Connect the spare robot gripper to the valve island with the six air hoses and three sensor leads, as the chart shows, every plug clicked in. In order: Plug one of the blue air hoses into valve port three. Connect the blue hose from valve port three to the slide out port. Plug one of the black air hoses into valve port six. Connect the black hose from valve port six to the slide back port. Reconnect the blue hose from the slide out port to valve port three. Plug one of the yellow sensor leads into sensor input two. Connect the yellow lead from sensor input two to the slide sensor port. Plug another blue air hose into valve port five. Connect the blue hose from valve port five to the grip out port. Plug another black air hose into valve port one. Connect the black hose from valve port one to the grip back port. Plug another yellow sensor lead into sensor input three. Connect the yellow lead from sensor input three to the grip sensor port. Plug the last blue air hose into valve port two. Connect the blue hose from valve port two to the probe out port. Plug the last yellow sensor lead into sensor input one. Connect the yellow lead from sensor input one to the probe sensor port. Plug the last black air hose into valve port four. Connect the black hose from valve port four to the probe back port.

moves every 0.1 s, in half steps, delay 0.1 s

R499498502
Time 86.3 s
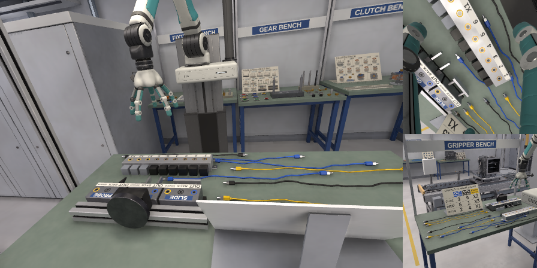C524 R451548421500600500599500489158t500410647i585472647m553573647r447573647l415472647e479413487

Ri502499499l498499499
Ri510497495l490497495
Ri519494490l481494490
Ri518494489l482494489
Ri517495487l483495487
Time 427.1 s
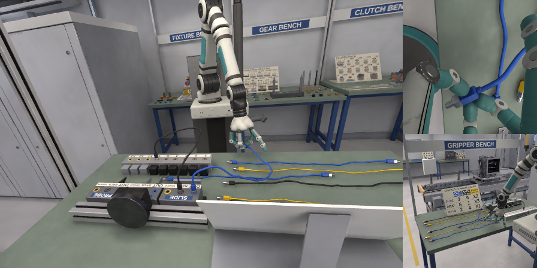C524 R540605434510598485416501446013t500485632i594470643m508512632r493511632l405469643e515459498

R455484483500450500500i497501501
R450490480498448499500i498501501
R444494478498446496500
R440500477498444496500
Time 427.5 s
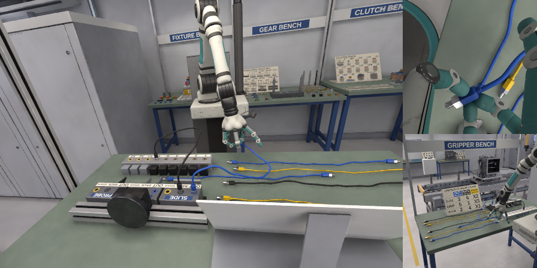C524 R528602429518598491445502416013t500485632i590471645m508512632r493511632l405469643e511459496

R438506476495444496500
R441514478495448496500
R454522485495462496500
R468526493497478498500
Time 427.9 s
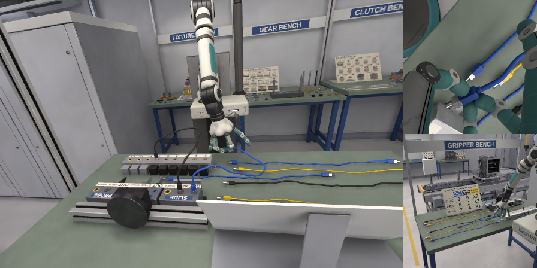C524 R517605425524597495479501402013t500485632i589471645m508512632r493511632l405469643e506462488

R481524498498490499500
R492516501
R498506503499500502500
R498500503m497489492
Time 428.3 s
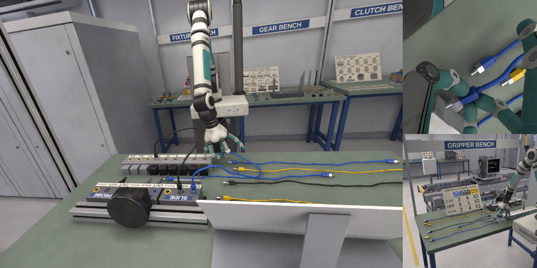C524 R514609424525597496483500401013t500485632i589471645m508512632r493511632l405469643e504464484

hold
hold
hold
R508498506500500503500
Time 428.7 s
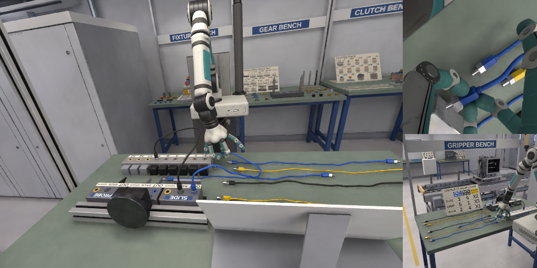C524 R514609424524597496483500401013t500485632i589471645m508512632r493511632l405469643e504464484

R518500509501500506500
R529508522504500515500r501490494
R532516534505500524500
R533522540504500528500
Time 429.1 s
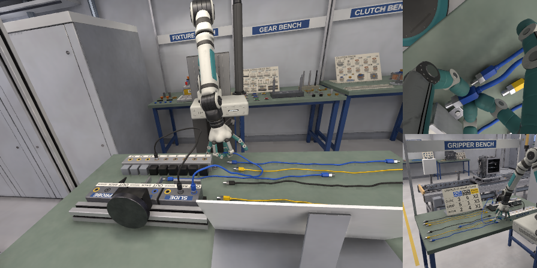C524 R520612430511599498483500401013t500485632i589471645m508512632r492511632l405469643e509463485

R529526537503500525500
R519528524502500517500
R506528512
R499522504
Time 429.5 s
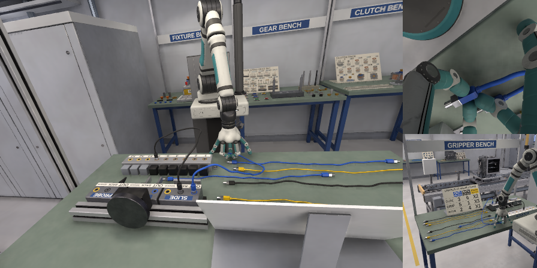C524 R524618434500600500483500401013t500485632i589471645m508512632r492511632l405469643e515465482

R499514502
R498512503
hold
Rt500511492m495492493r506493493
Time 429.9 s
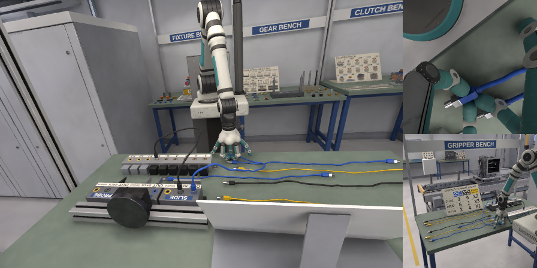C524 R524618433501600501483501401013t500485632i590471644m508512632r492511632l404468642e515466480

hold
Rt500509493m495493494r505494494
R499512504t500507495i498501501m497494495r502495495
Rt500505497m498495497r501496497
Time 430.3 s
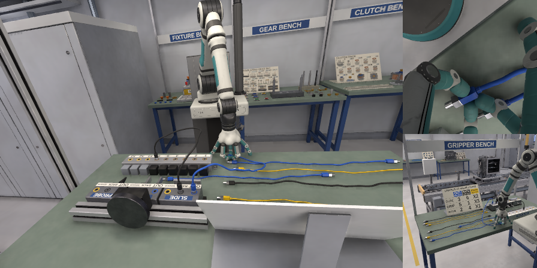C524 R524618433501600501483501401013t500486632i590471644m508512632r493512632l404468642e515466480

R498514503t500504498m499496498r501497498
R498516503t500503498i499500501m499497498r500498498
Rt500502498i501500500r500498499l496499497
R496516505i504499499m500498499l495499497
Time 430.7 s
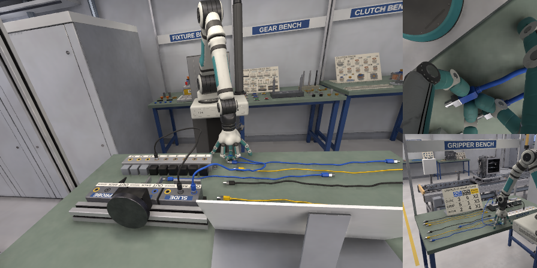C524 R524618433502600501483501401013t500485633i591470644m508513632r493512632l403468642e515466480

Ri505499497r500499499l494499496
Ri506499497l494499496
Rt500502499i505499497m500499499l496499497
Rt500501499i504499497l497499497
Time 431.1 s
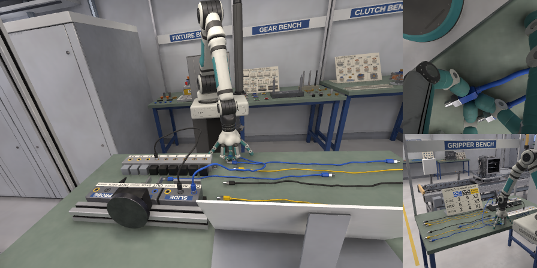C524 R524619433502600501483501401013t500485632i599468640m508513632r492512632l396466637e515466479

Ri503499498m501499500r500499500l497499498
R498508503t500501500i503499498
Ri503499498m500498500l497499497
Rt500503499i501500500m500497499r501498499
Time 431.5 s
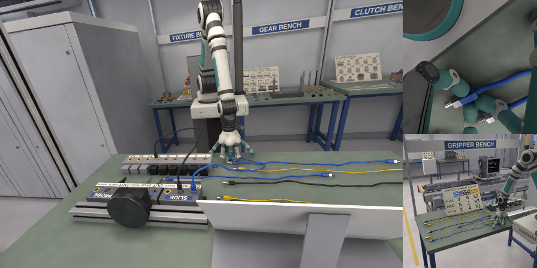C524 R524620433501600500483500401013t500485631i603466637m508513631r492512631l395465636e515466479

Rl498500498
Ri499500501
R498506503i499500500
Ri501500499
Ri499500500
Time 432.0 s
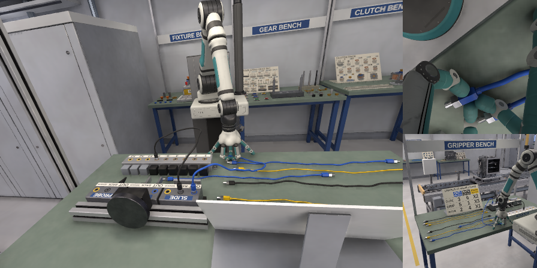C524 R524620434500600500483500401013t500485631i604466636m508513631r493512631l395466636e515466480

hold
hold
R498504503508500499500i498501502l498499498
R498504503515500496500i497501503l499500499
R499506502512500497500i495502503l499500499
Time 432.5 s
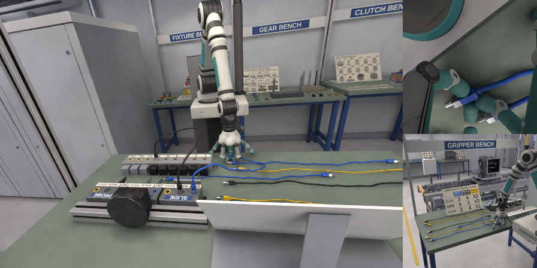C524 R524620434500600504483504402013t500485632i604466637m508513631r493512631l396466637e515467478

Rt500502499i495501503l499500500
R499504504m500498500r500499500
Rt500502500i497501502m500498501
Ri498501501l499499499
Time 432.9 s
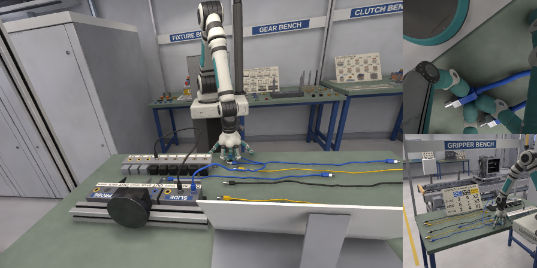C524 R524620434502600507483508402013t500485632i600467639m508513631r492512631l396467637e515468477

Rt500501500i500500501m501499501
Ri501500499
Ri502499499l499500499
Rt500502499i505498496l498500498
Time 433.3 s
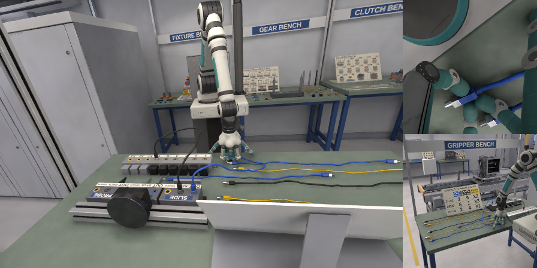C524 R524620434502600507483508402013t500485632i601467639m508513631r492512631l396466637e515468477

Rt500503498i506498495m500498500r501498499l499500499
Rl502501501
hold
hold
hold
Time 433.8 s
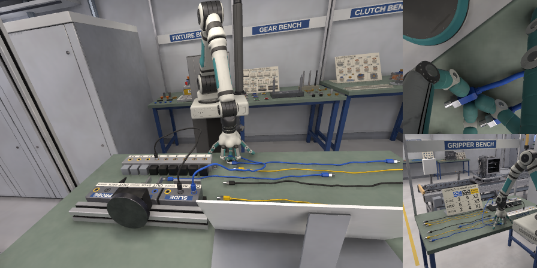C524 R524620434501600507483507402013t500485632i604466637m508513631r492512631l397467637e515468477

R498502503t500502499i502499499m500499500r500499500
R498502503500500500500t500500501i501500500m500499500r500499500
R499502504492500501500t500499500m500501500r500501500
R499502504484500501500m501501500r499501500
R499502504487500500500t500498500m501501500r499501500
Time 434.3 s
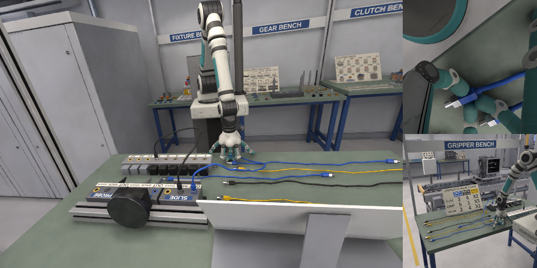C524 R524620434501600502483502401015t500484632i604466637m508514631r492512631l397467637e515467479

Rm502501500r499502500
Rt500497500m502502500r498503500
hold
Rr499501500
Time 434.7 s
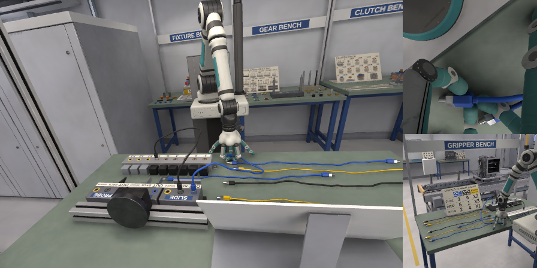C524 R524620434500600500483500401020t500481632i604466637m510515631r490515631l396467636e516466480

hold
hold
hold
Ri500499500l502500502
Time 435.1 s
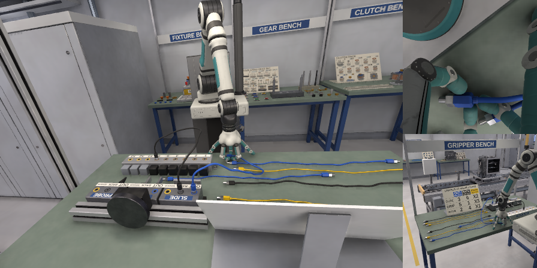C524 R524620434500600500483500401021t500481632i604466637m510516631r490515631l396467636e516466480

Rt500499500r499501500
R495500504498512499500t500497501i502499498m502502501r498503501l498498499
R492498507500526497500i505498495m503502501r497503501l497498497
R492498507498534496500i504499497m503502501l493497494
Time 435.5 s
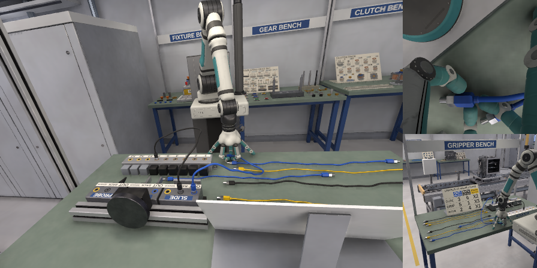C524 R523620434501600500474500403026t500478632i606465635m511517631r488517632l393465635e515466480

R492496507498534496500t500499500i507498494
R496496505498524496500i505499496m501501501l494498494
Rl496499496
R499498502
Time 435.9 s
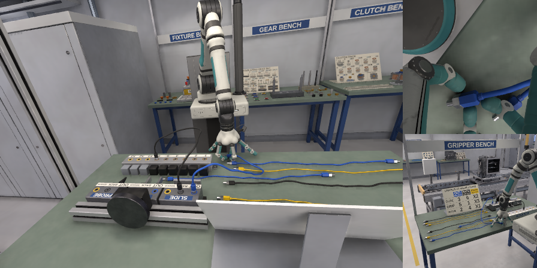C524 R523619435503600499458500409029t500478632i612463630m513518632r487518632l390464632e514466481

Rt500501500m500499500
Rt500505500m497497500r502497500l497499497
Rm497496500
Rt500505500m497496500r502496500
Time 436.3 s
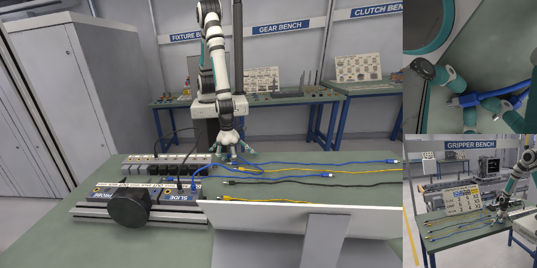C524 R523619435503600499458500409023t500481632i612463630m511516633r488516632l390464631e514466481

Rt500504500m497496500r502496500
Rt500505500m497496500r503496500
Rt500499500m500500499
Rt500499500m501500499r503496500
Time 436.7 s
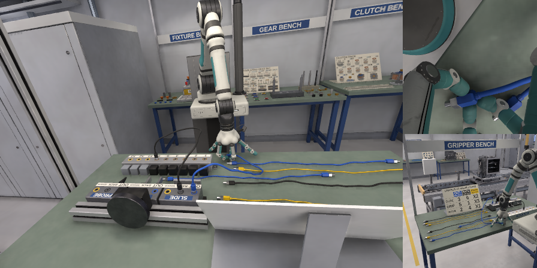C524 R523619435503600499458500409016t500485633i612463630m509513633r491513633l389464631e514466481

Rt500503498m498497498r501499499l498500498
Rt500508496i497501503m496494497r502497497l501501501
Rt500508495i494502506l505502504
Rt500506496i493503506l506502505
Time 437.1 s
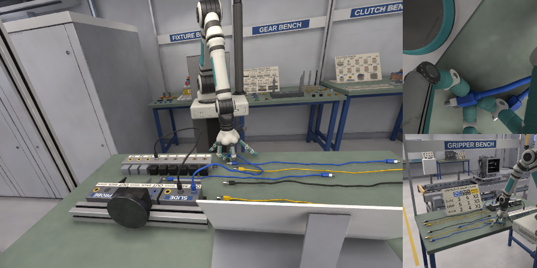C524 R523619435503600499458500409014t500486632i610464632m509513633r491512632l393466635e514466481

Ri493502505m497494496l505501504
Ri494502505r502496496l503501503
Rt500506496i494502504m496493495r503495496l503501502
Rm497494495l501501501
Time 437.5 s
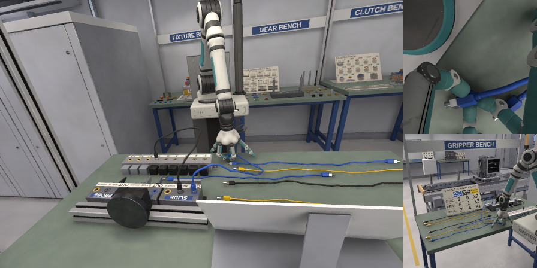C524 R523619435503600499458500409013t500486632i602467639m508513633r492512632l397466638e514466481

Rt500502498i499500500m499497498r501498499
Rt500499500i504499497m500500501r500500501
Rm501501500r499501500l501500500
Ri503499498r499501500
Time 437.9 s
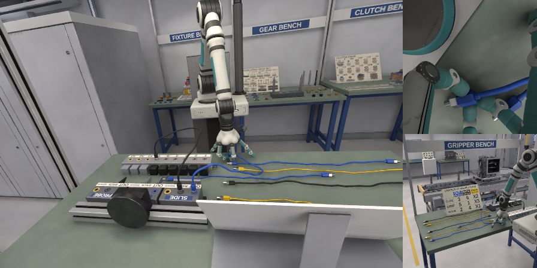C524 R523619435503600499458500409015t500484633i602467638m509513633r491512633l397466637e514466481

Rt500499499m501501499r499501499
Rt500498500m502502500r498502500l498500499
Rt500497500
Rt500499500m501501500l497501498
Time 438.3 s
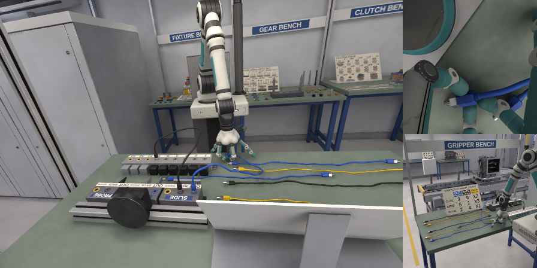C524 R523619435503600499458500409020t500482632i604466637m511515633r489514632l398465638e514466481

R496498502r500501500
R492498504
hold
Rl497501498
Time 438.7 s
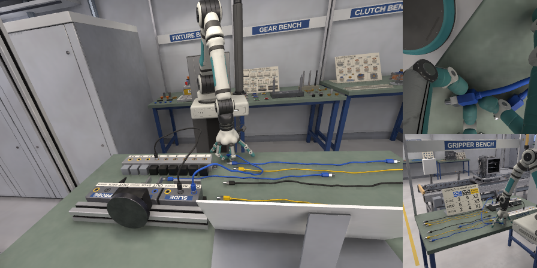C524 R522619435503600499458500409021t500482632i604466637m511515633r489515632l398466638e514465481

R499498502i509497492m500499500r500499500l490499492
Rt500504500m498496500r502496500l489498490
Rm497496500r503496500
Rt500505500m497496500r503496500
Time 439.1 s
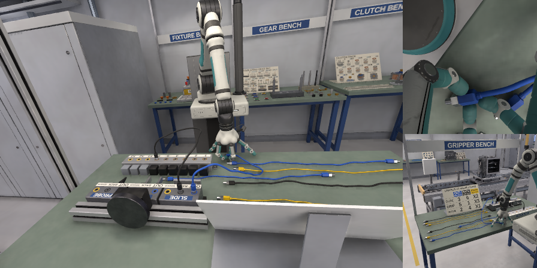C524 R522619435503600499458500409016t500485633i611464630m510514633r491512633l392465634e514465481

Rt500499500m500500499r503496500
Rt500502498i500500501m498497497r501498498l496498496
Rt500506495i498501503m496494495r503497496l499499499
Rt500507495i494502505r502497496l503501502
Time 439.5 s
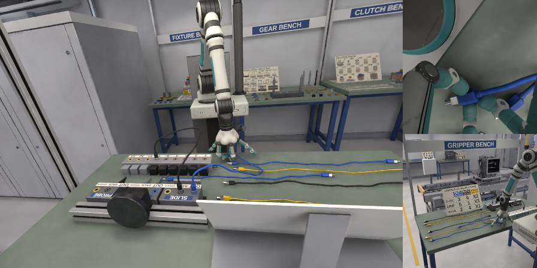C524 R522619435503600499458500409014t500485632i613463629m509513633r492511632l391465633e514465481

Rm497495497l505502504
Ri491503507l505502504
Rl503501502
Rt500506496i498501502m497494496r502496496
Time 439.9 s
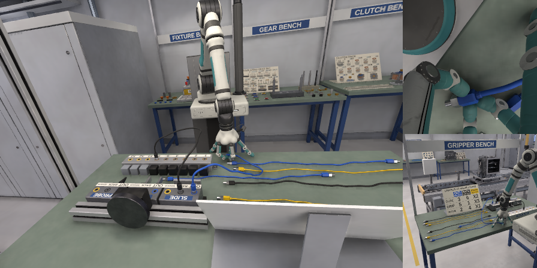C524 R522619435503600499458500409013t500485632i599468641m509513633r492511632l398467638e514465481

Rt500507496r503495496l502501501
Rt500508494m496493495r503494495
R500494500t500510492m495491493r505492494
R500486500
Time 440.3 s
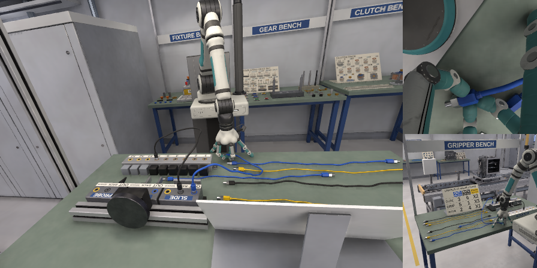C524 R522619435503600499458500409012t500486632i600468640m508513632r492511632l401467640e514465482

R497470500498496496500t500510493i499500500
R494456498498492493500m496491494r504493494l498500499
R488444489497484488500t500507496i498500501m497493496r502495497
R481440478496476482500i495501503
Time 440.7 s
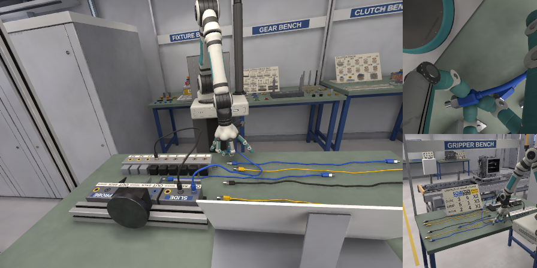C524 R521610434508600498464501407012t500486632i599468640m509512632r493511632l402468642e511461489

R475456466496474479500t500508494i495502503m496492495r503494495
R472480461493476480500t500510493m496491494r503493494
R474504465495482484500i498501501
R477520478497488490500t500507494i498501501m497493495r502494496
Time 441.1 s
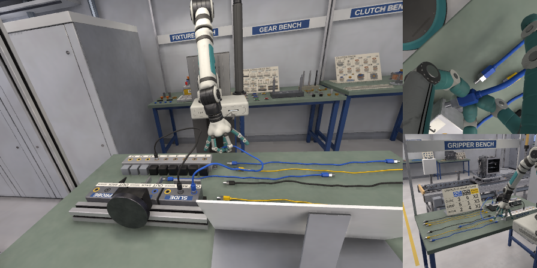C524 R516605426522597496480501402012t500486632i594470643m509512633r493511632l401468640e506462489

R486524489498494496500i498501501
R491518498i498501501
R495510504t500508495i498500501
R498502503
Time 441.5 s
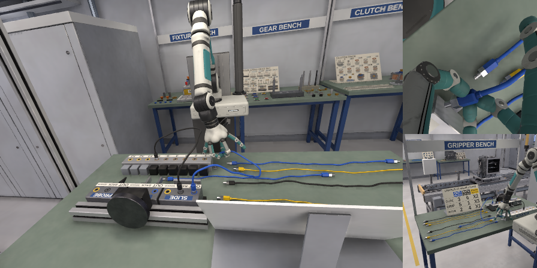C524 R514609424524597496483500401012t500486632i592471644m508512633r492510632l401468640e505464484

hold
hold
hold
hold
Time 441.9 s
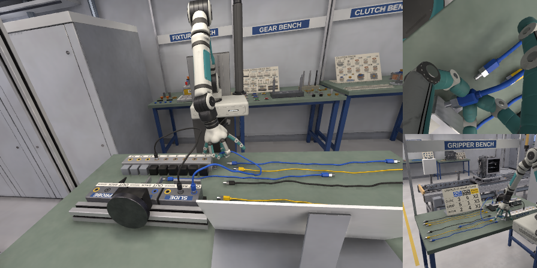C524 R514609424524597496483500401012t500486632i591470645m508512633r492510632l401468640e505464484

hold
R495502504
R489506504
R481506506
R475502506m498493495r501494496
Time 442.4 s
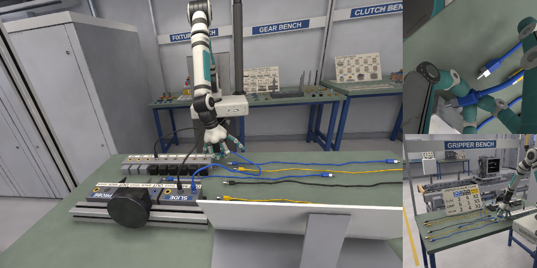C524 R513610425524597496483500401012t500486632i591470645m509512633r492510632l401468640e504464483

R480498503
R488494499
R492492497t500509493m497492495
R491492496t500510492m496491494r503493495
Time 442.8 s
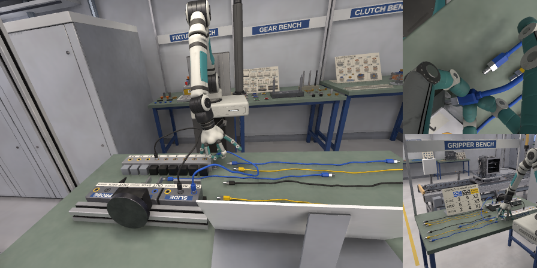C524 R510610425524597496483500401013t500485632i591470645m509512632r492510632l401468640e503464483

R488490496t500511492m496490494r504492494
R488488496t500511492
Rm497490494r504492493
Rt500512490m498490494
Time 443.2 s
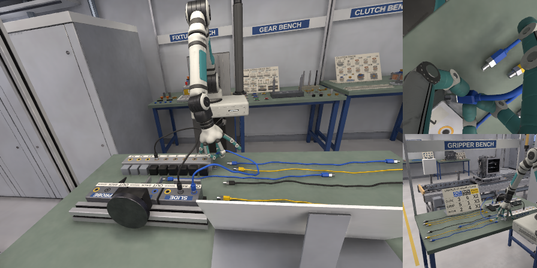C524 R509608424524597496483500402012t500485633i591470645m508512632r492510632l401468640e502464484

hold
hold
hold
R491494498m497492495r502491493
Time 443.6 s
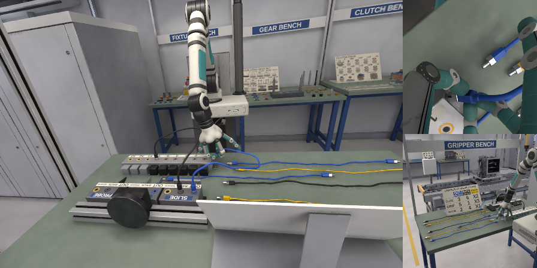C524 R509608424524597496483500402012t500485633i591470645m509511632r493510632l401468640e502464484

R488490496
R485490494
R484490495t500513489m499493497
R485492496
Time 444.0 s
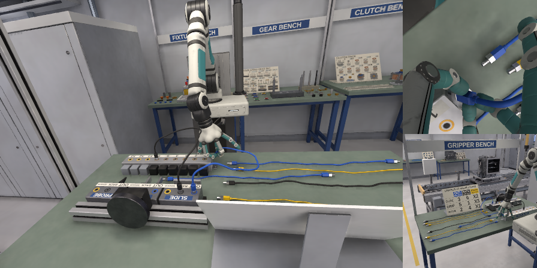C524 R508607423524597496483500402011t500485633i591470645m508510631r492510632l401468640e502464485

R490492497m499497499r504490492
Rm499499500
Rm499500501r505489491
Rm499500501r506487491
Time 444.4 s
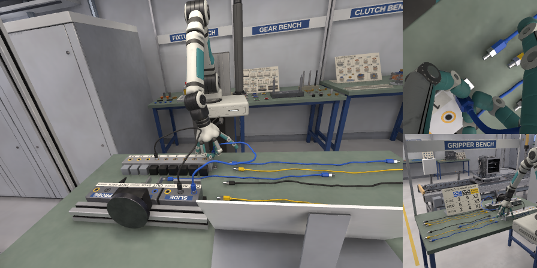C524 R506606423524597496483500402009t500487631i591470645m508506630r491512633l401467640e501464485

hold
Rm495496495r506488491
hold
hold
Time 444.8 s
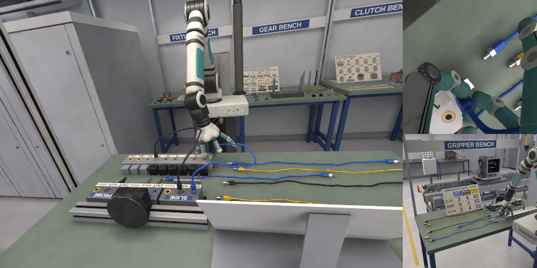C524 R506606422524597496483500402007t500488631i591470645m506505630r491511632l401467640e501464485

Rt500506496
Rt500505498m497498498r506498497
hold
R500498503r507497497
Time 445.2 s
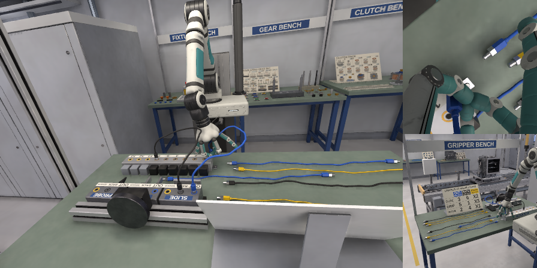C524 R506606422524597496483500402000t500493628i591470645m505505628r493504629l401467640e501464485

R504496505t500505497m496496497
R513496510500502503500
R512496511i499500500
R505498506t500502499i499501500m497498499r505498498
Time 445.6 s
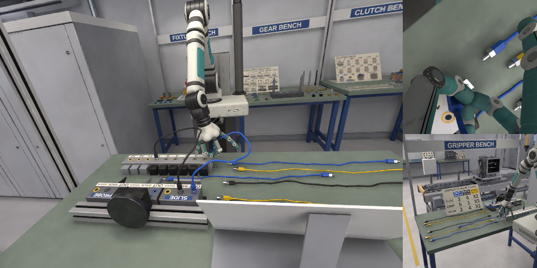C524 R508606423523597496482500402000t500494629i591470645m505505629r493505630l400467640e503463486

Rt500496504i511497493m501503503r501504503l494498495
R499498502t500500504i523493484m499500503r503501503l487496489
Rt500502503m497498503r504498503
R514508515502506507500t500504501m496496502r505496502
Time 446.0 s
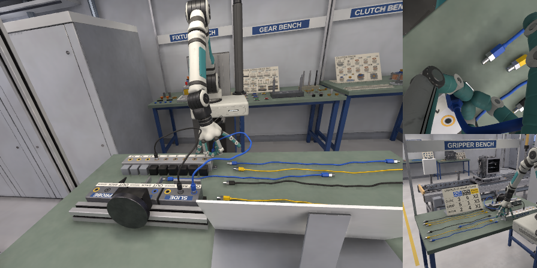C524 R508606424523597496482500402002t500492633i605466635m506506633r493507634l395466636e503463486

R537526533506516519500t500505499m494495500r506494499
R552536544506522525500t500507499m494495498r506494497
R553536543505522526500t500504496m495496496r505496496
R545532537505520524500t500508492i497501503m492493493r508493492l499500500
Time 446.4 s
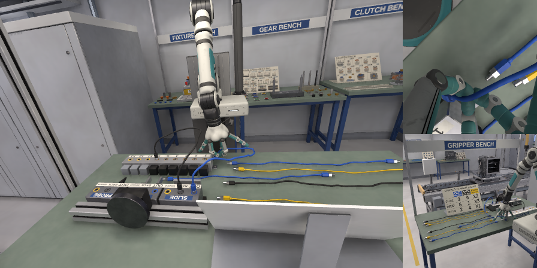C524 R516612430509600498470501405000t500494636i612464629m506505637r494505638l390464632e510463485

R529520522503512512500t500510490i494502505m491491491r509491490l503501503
R512510507t500509493i494502505m492493493r509492492l506502505
R504506498500502500500t500508494i494502505r508493493l506502505
R502506497i494502505m493494494r508494494l506502505
